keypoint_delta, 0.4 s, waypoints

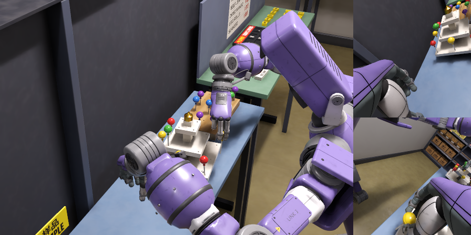R 161 827 1155, 0 100 0, -12 0 -99, 19, tips 15 30 124, 24 64 126, 7 63 125, -10 42 56. L -84 764 824, 0 100 0, 40 0 -91, 42, tips 15 -18 124, 24 -75 126, 6 -75 126, -10 -41 66. Camera 980, 1 55 83, 100 -2 0

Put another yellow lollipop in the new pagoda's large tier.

R499503494498500484503500514t501510497i499495499m500496498r500500500 L500500500502500497499500505t500500500i500500500m500500500r500500500
